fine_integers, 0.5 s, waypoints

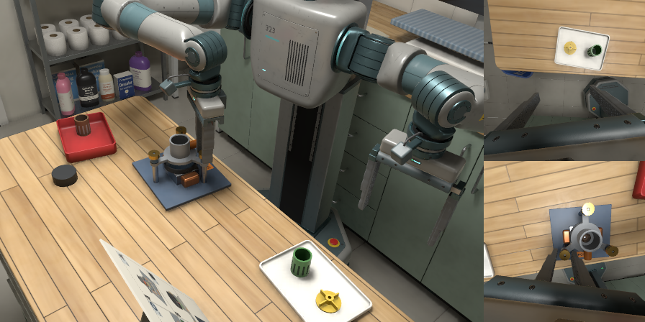R 532 60 103, 0 0 -100, -51 -86 0, 35. L 500 519 167, 0 -1 -100, 0 -100 1, 128. Camera 1188 658 777, -63 -47 -62, -63 78 5
53172,6029,10332,30286,-8263,4,3480,50000,51918,16740,31364,-14,18,12800

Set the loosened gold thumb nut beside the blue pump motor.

53133,6026,10298,18697,-25254,27,3480,50017,51900,16745,31365,-15,21,12800
